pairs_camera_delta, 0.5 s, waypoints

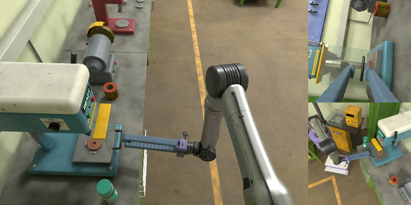R -137 205 1087, -99 -9 14, 6 58 81, 40. Camera 1179, 1 -58 -81

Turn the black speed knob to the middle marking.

position x=+3 y=+17 z=-102 rotation rx=-1.7 ry=+14.3 rz=-17.8 grip=+3
